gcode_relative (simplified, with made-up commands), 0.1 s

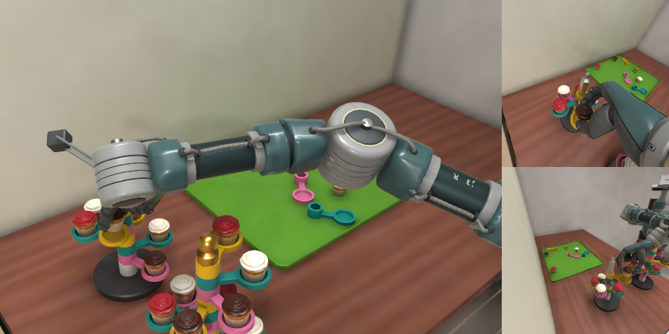R 750 -197 204, 40 -6 -91, -14 -99 1, 31, tips 15 24 124, 23 70 125, 7 70 125, -10 42 57, -22 41 52. Base. Camera 432 463 778, 12 -82 -56, -98 -17 4

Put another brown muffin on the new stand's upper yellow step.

G91 G1 X0.5 Y0.3 Z-3.7 A0.0 B0.0 C0.0 S16.7
